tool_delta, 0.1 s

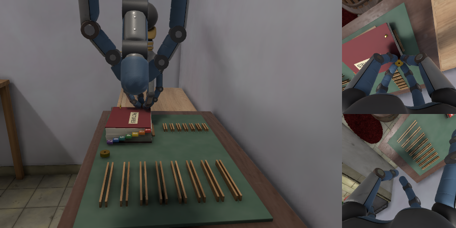R -45 58 334, 0 100 0, 99 0 13, 9, tips 0 -14 179, 146 0 157, 0 14 179, -146 0 158. L -83 258 817, 0 100 0, -46 0 89, 17, tips 0 18 179, 18 -1 178, 0 -19 178, -19 0 179. Base. Camera 1217, 2 34 94, 100 -5 0

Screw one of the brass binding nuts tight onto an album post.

R500500500500500500501t500500500i500500500m500500500r500500500 L499498502500500547485t501487493i485499492m502515492r519499490 B500500500
